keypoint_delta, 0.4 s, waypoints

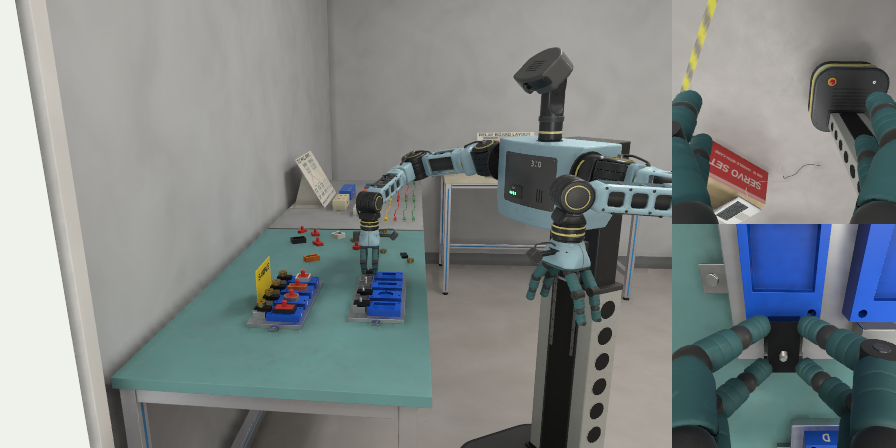R 95 568 1607, -1 100 -1, -13 -1 -99, 18, tips 19 -17 130, 19 17 130, -19 17 130, -19 -17 130. L 434 422 956, 0 100 0, -37 0 93, 112, tips 19 66 131, 19 -66 131, -19 -66 131, -19 66 131. Base. Camera 621, -1 25 97, 100 3 0

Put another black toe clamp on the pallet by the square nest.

R500504500498499486501500515t500508497i500487495m500487495r500514494 L500500500 B500500500
